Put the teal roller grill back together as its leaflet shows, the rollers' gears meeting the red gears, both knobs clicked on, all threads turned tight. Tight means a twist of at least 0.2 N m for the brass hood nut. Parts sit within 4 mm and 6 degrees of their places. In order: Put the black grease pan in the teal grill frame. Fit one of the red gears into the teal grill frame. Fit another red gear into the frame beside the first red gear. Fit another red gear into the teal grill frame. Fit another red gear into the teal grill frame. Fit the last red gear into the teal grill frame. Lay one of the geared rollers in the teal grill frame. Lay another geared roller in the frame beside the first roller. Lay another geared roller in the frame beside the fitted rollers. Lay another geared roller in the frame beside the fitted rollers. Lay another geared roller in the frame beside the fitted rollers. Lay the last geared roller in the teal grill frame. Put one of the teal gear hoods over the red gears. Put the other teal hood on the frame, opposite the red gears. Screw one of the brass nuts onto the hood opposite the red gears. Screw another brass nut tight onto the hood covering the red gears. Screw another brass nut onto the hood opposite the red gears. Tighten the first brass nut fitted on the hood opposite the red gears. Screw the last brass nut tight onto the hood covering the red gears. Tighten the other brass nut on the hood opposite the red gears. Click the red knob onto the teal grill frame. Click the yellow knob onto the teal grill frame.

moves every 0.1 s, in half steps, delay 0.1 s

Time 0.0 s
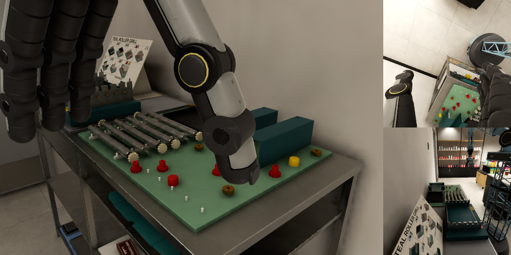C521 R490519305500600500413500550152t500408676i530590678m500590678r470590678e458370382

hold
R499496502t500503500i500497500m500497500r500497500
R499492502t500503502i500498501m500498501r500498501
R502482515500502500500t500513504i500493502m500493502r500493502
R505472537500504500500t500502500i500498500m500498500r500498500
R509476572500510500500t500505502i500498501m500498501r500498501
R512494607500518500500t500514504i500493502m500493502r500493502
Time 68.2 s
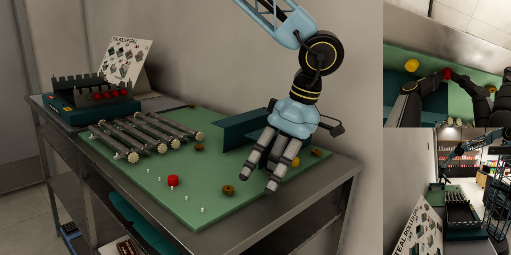C521 R554585411482597513442500419014t500481676i530625657m500518678r470625656e474450424

Rt500508497i500493506m500488496r500493506
Rt500508497i500491508m500488495r500491507
Rt500508497i500491507r500493505
Ri500492506m500489496r500495504
R500496500i500494504m500490497r500498501
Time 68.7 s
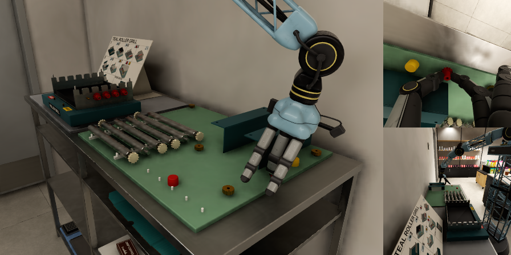C521 R554585412482598513442500419011t500482675i530613667m500516677r470609670e474450424

R499486502i500497502m500489496
R499460502503496500500
R495432503506490500500e515428529
R485406508511478502500t500506498m500490496r500504497e514404536
R475394516516468500500e515388532
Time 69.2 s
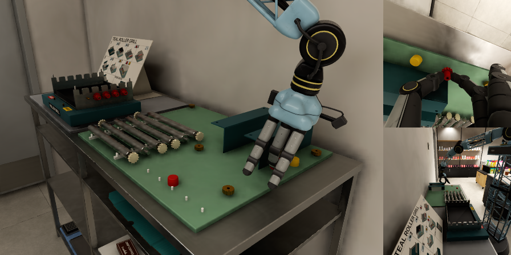C521 R553575412481597515446502416011t500482675i530605672m500517677r470603673e477436429

R460394524521460500500e511378521
R444400533527454500500
R423414545530448500500
R413426554535442496500
R405444560538440493500
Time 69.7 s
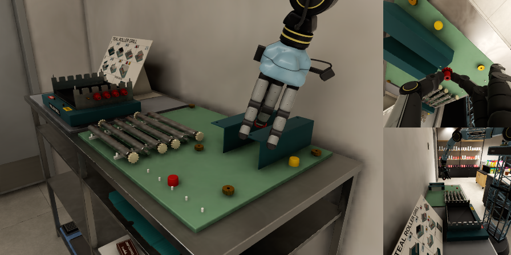C521 R537549422475593528487526404011t500482675i530605672m500516677r470602674e477403433

R400458559541440493500
R400470559540440490500e493440475
R403478559543442487500e494454471
R406482558546444484500
R407486557547446483500
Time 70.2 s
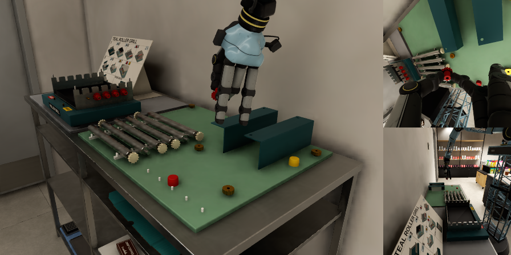C521 R514541436467584543534553422011t500482675i530605672m500516677r470602674e475386426

R410488554547446480500
R411492552547448477500
R411494555548450476500
R410496554549454474500
R410498554551456473500
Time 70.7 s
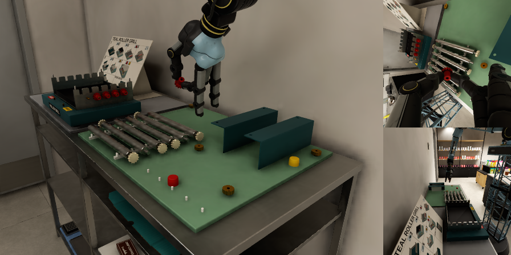C521 R491538451459571558572564472011t500482675i530605672m500516677r470602674e474383412

R410500554551458470500
R409502555553460467500
R409504555554462465500
R406508556553464464500
R404514557553468464500
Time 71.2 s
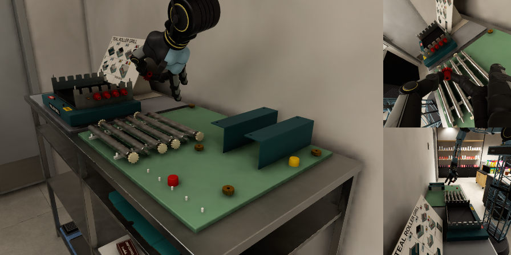C521 R467538465454554571588540526011t500482675i530605672m500516677r470602674e473391393

R402520560554470463500
R399524563554474460500e493602430
R400532562553478461500e489612434
R403540559549480463500
R409552558546484463500e482636457
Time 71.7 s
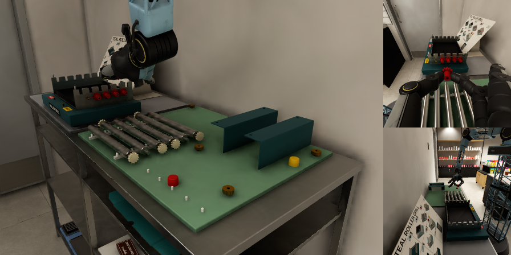C521 R442544481451535580583490555011t500482675i530605672m500516677r470602674e471417376

R414566555545486465500e490632499
R420580552540488466500e495628533
R432588550534492471500e488626532
R443584543524494479500e475622513
R458562535515498486500e472598499
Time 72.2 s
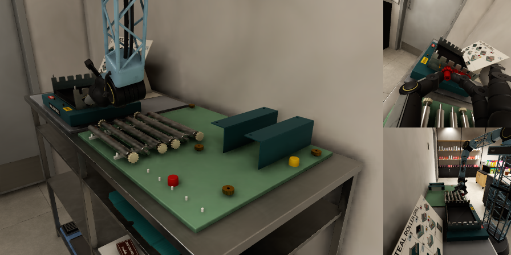C521 R422562494449520584567448553011t500482675i530605672m500516677r470602674e467451380

R472536529507500492500e479560497
R486518519
R492506509
R497500503500500500500
hold
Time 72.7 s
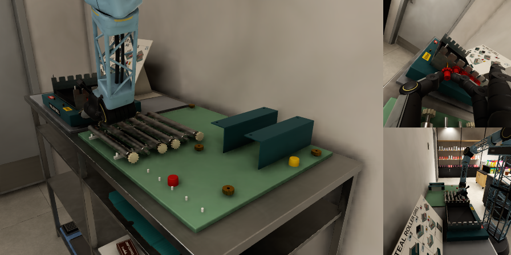C521 R416569500450518584564443551011t500482675i530605672m500516677r470602674e465459380

R500500500
hold
hold
R499500502
R496502505500502500500
R489502512502504501500
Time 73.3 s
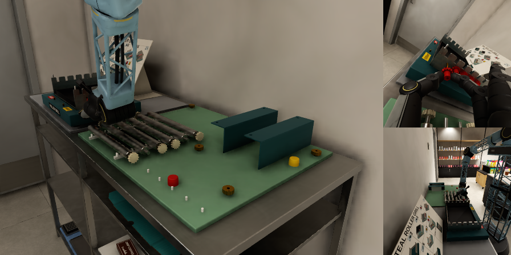C521 R416569500450518584564443551011t500482675i530605672m500516677r470602674e464460380

R485502517503504503500
R484502521
R483502522500502500500
R482500524
R483498520
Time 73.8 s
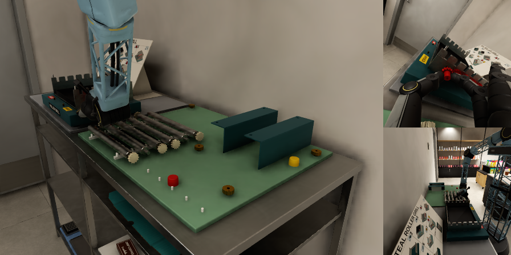C521 R412570505451516586566443548011t500482675i530605672m500516677r470602674e462464380

R490500515
R495500509
R497500503
hold
Rt500505499m500491497r500506496
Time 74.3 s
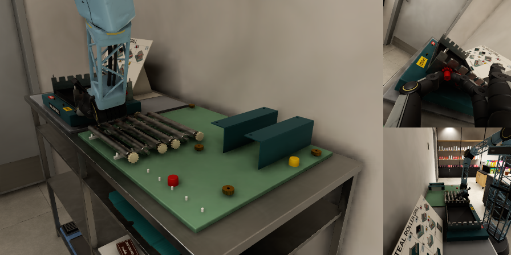C521 R410569507452516586566443548011t500482675i530605672m500516677r470602674e462466381

hold
Rt500504499i500502499m500493498r500505497
R499500502t500501499i500501500m500498499r500501499
Rt500500499m500500499r500499500
Rt500499500m500501500r500499500
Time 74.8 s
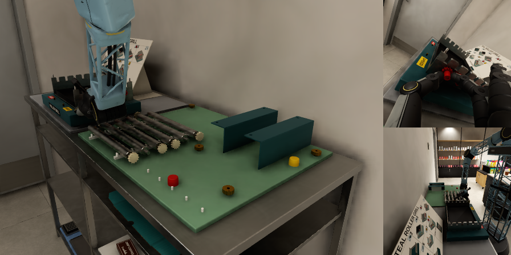C521 R410569507452516586566443548012t500481676i530606671m500517678r470601674e462466381

R499500502t500499500
Rt500499500m500501500
Rt500496500i500504497m500503500r500510494
R500500500t500494500i500509494m500506500r500513493
R501500498i500511492m500504500r500517489
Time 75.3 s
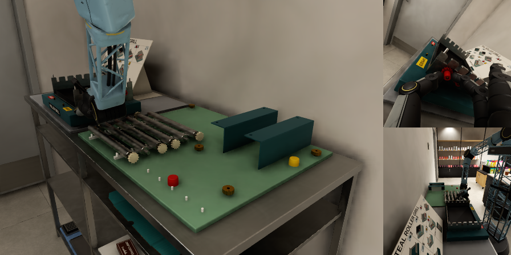C521 R410569508452516586566443548017t500479676i530605672m500520678r470598676e462466381

R505500494i500516488r500520486
R513498482i500511491r500513491
R526496470497500500500i500509493r500511491
R549488463489498501500i500506494r500507494
R568478462479494500500r500505496
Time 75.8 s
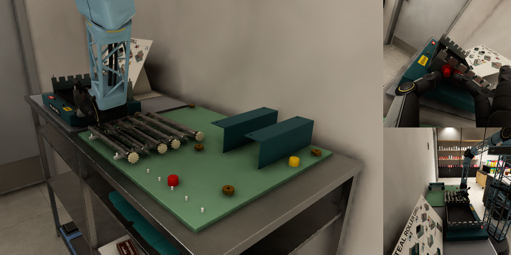C521 R414569503452518586567444549025t500474676i530621661m500523678r470618662e464460379

R580474469470492500500i500503497r500505496e556376552
R579474479469492502500r500503497e553378570
R556482491477496501500
R528490495490498499500r500502498
Rr500504496
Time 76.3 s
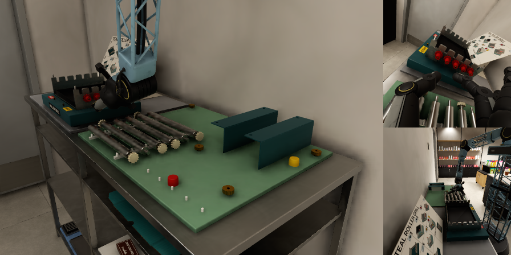C521 R431564497448535578564457563025t500474676i530624657m500523678r470622660e474437390

R501498498
hold
hold
Rm500501500
Rt500490504i500496504m500510503r500499500
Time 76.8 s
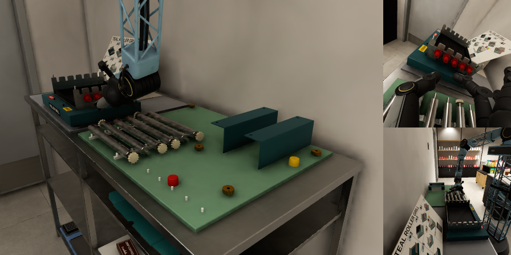C521 R431564497448535578564456563025t500474676i530624657m500523678r470622660e474436390

Rt500468508i500485512m500532507r500488509
Rt500447504i500473518m500547504r500477515
Rt500443497i500474516m500553498r500480512
Rt500461494i500479511m500539494r500489506
Rt500479494m500523494r500498500
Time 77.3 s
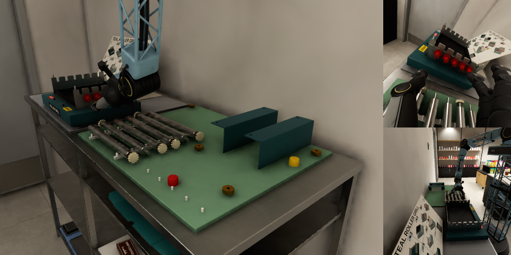C521 R431564497448535578564456563129t500423681i530599675m500575682r470594678e474436390

Rt500488496
Rm500504499r500505496
Rt500498498i500497500m500499500r500499498
Rt500505499i500494500m500494500r500496497
R500494500497500500500t500509500i500492500m500490500r500492498
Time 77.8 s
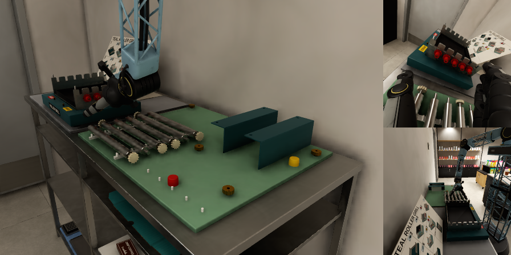C521 R431564497448535578564456563152t500408676i530589678m500589678r470589681e474436390

R500484500494498500500t500510500i500491500m500490500r500492498
R504472501492498501500t500510500i500490500m500490500r500492499
R518470500484498500500t500509500i500489500m500490500r500491500
R534476501476496500500t500507499i500489499m500489499r500490499
R550488501469496499500t500506499i500490499m500489499r500489499
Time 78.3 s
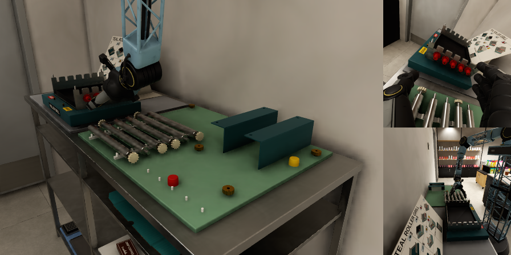C521 R434559497447542574563462567126t500423677i530573679m500573678r470575678e477423397

R557502502466496499500t500506499i500490500m500489500r500489500
R558508501463496497500t500507499i500490500m500489500r500490500
R555510501462496498500t500508500i500489500m500489500r500489500
R553510504460498497500t500509500i500488500m500488500r500489500
R550510504461498495500t500510500i500488500m500488500r500488500
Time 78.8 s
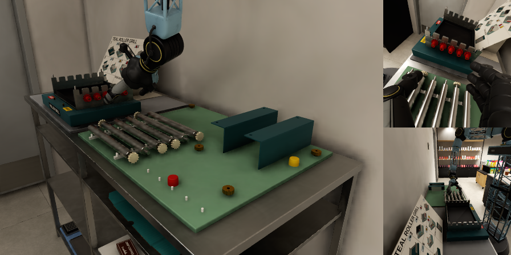C521 R448560496445563555561485578100t500432676i530557678m500556678r470558678e478405425

R551510502461498493500t500510500i500488500m500488500r500488500
R550510501461498493500t500510500i500488500m500488500r500488500
R548510503461500493500t500510500i500488500m500489500r500488500
R546510503460502491500t500510500i500488500m500488500r500488500
R546510503461502490500t500510500i500488500m500488500r500488500e453482632
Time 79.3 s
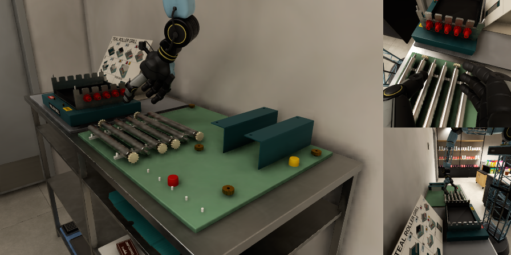C521 R461563496449580531561509579070t500445676i530540678m500539678r470540678e472396457

R548510503461500490500t500511500i500488500m500489500r500488500e449492628
R548512503462500488500t500512500i500495500m500496500r500495500e447506621
R550514501461502487500t500512500i500495500m500496500r500495500e446514610
R551514500462504485500t500512500r500497500e444526606
R552514501462502485500t500512500
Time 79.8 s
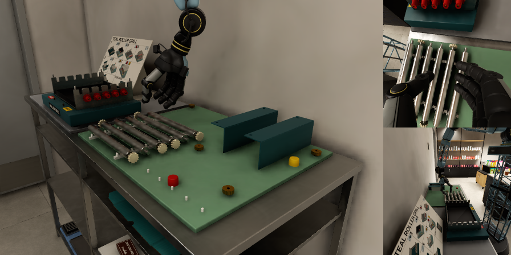C521 R474566496457590503564528571043t500461676i530528678m500527678r470528678e459397485

R554516499465502485500t500502500i500498500
R551520500468502485500t500504499i500497500m500497500r500497500
R541526496474502487500t500502500i500500501m500500501r500499500
R527530494480500490500t500502500i500501500m500501500
R508532491485500492500t500505499i500499499m500499499r500499499
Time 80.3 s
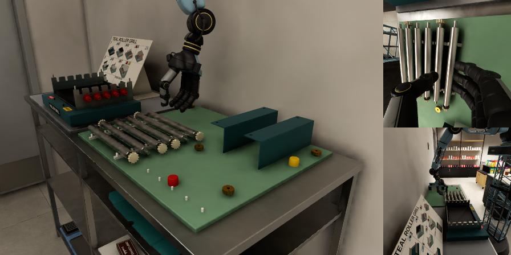C521 R487571496467592480570538561033t500469676i530525678m500525678r470525678e448410502

R499528492491500495500t500502500i500501500m500501500r500501500
R495518493i500499500m500499500r500499500
R498508496t500503499i500498500m500498500r500499500
Rt500501500i500501500m500501500r500501500
Rm500501500
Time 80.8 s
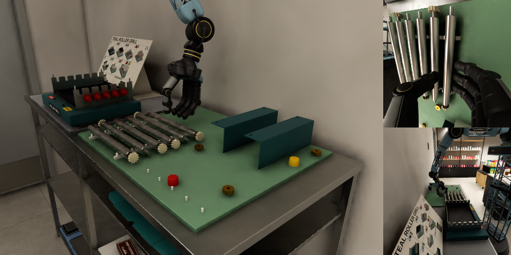C521 R487575495470592475571539558029t500472675i530524678m500524678r470524678e447414504

hold
hold
hold
hold
hold
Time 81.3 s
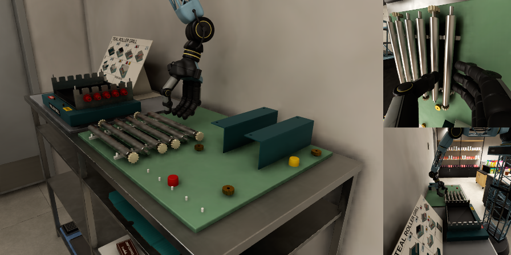C521 R487575495470592475571539559030t500472675i530526678m500526678r470526678e447414504

hold
hold
hold
hold
hold
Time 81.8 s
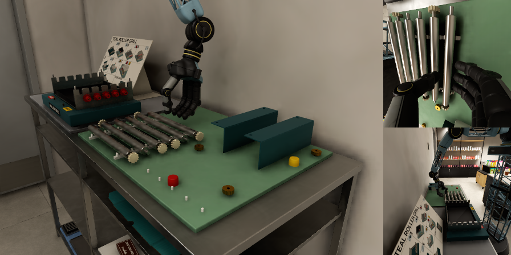C521 R487575495470592475571539559030t500472675i530526678m500526678r470526678e447414504

hold
hold
hold
hold
R498504499
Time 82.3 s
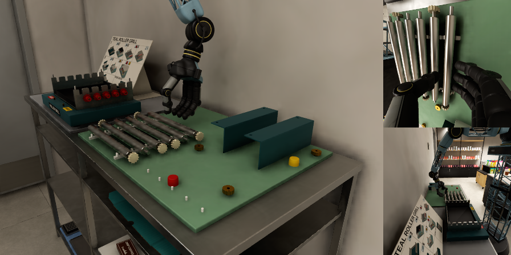C521 R487575495470592475571539559030t500472675i530526678m500526678r470526678e447414504

R497510497
R494524495
R491534492
R488538492
R488532492
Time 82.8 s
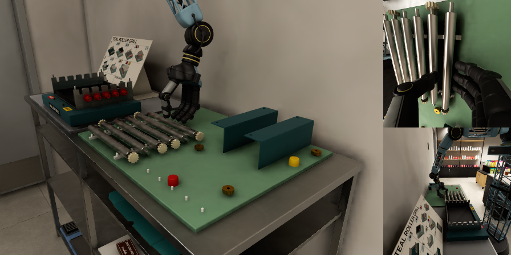C521 R486581493469592475571540558030t500472675i530526678m500526678r470526678e447419503

R491522495
R497510497
hold
R498502499
hold
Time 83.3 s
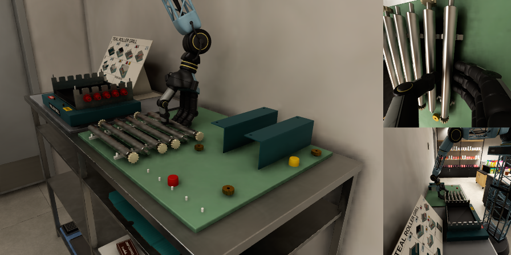C521 R484585493470592475571539559030t500472675i530526678m500526678r470526678e447421503

hold
Rt500502500i500497500m500497500r500498500
Rt500504500i500496500m500496500r500496500
Ri500496500m500496500
Rt500504500i500496500m500496500r500496500
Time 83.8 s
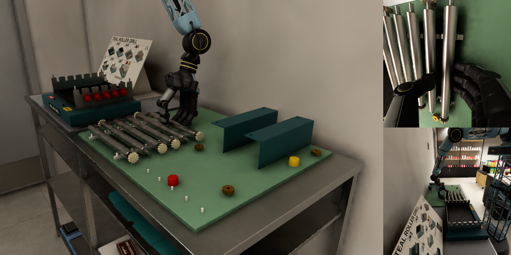C521 R484585492470592475571539559025t500474675i530523678m500523678r470523678e447421503

Rt500499500i500501500m500501500r500501500
Rt500509497i500496499m500496499r500496499
Rt500518493i500491497m500491497r500491497
Rt500524490i500487496m500487496r500488496
R500496500t500521491
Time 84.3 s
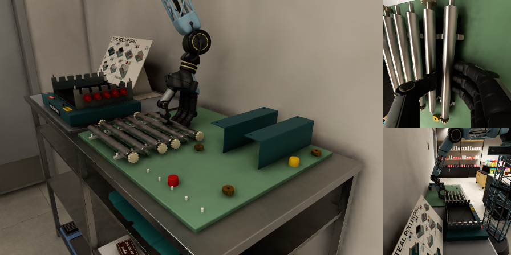C521 R484585492470592475571539559020t500478675i530521678m500521678r470521677e447421503

R500492500t500520492i500487496m500487496r500488496
R500474500t500519493i500488496m500488496r500489497
R499446502t500518493i500489496
R495414509t500517494m500489497r500490497
R484388518t500516494i500490497m500490497e473400522
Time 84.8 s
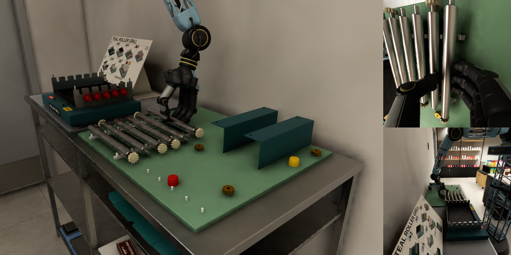C521 R484578493470592475571539559019t500478675i530521678m500521678r470521678e446411504

R467382535t500515494r500491497
R447392557t500514495i500491497m500491497
R427416577r500492497
R415440590t500513495i500492497
R406462598501500496500m500492497
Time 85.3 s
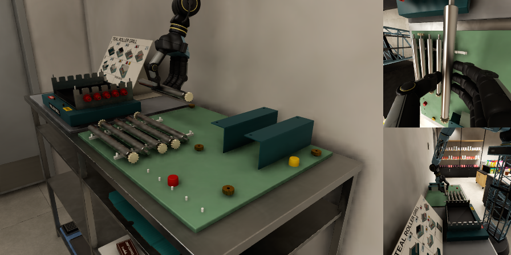C521 R472552506470592476571539559019t500478675i530521678m500521678r470521678e432388513

R400476601506500490500t500512495r500493497e414452549
R397482601514500481500e408444544
R396486600522500472500e404432536
R400490596527500463500e401432530
R408492587530498460500t500514495m500491497r500492498e412440521
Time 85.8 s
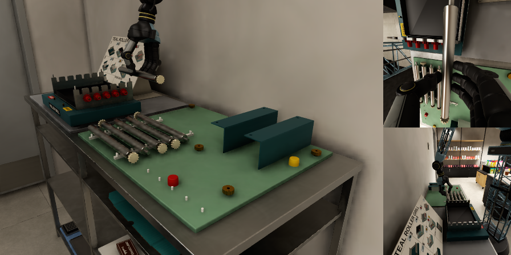C521 R444547534490599489577515563019t500477675i530520678m500521678r470521677e408372524

R413492581530498460500e428452512
R414488579530500460500
R413488581527500460500e436480515
R414494582526498464500e418500529
R414504582522498469500e407520538
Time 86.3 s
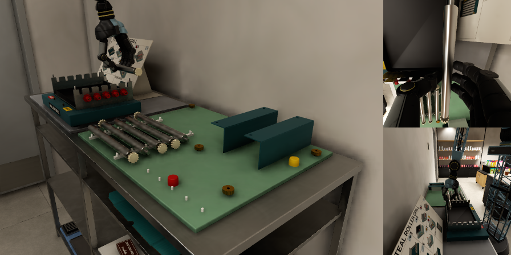C521 R425545553521597511575476562019t500477675i530520678m500520678r470520678e389365528

R436518564517500478500e426534536
R463532539511500488500
R485532517
R498518506501500498500
R500506500
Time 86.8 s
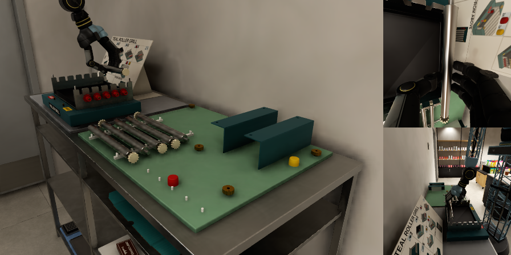C521 R413551565534592521570460559019t500477675i530520678m500520678r470520678e378373535

hold
hold
hold
hold
hold
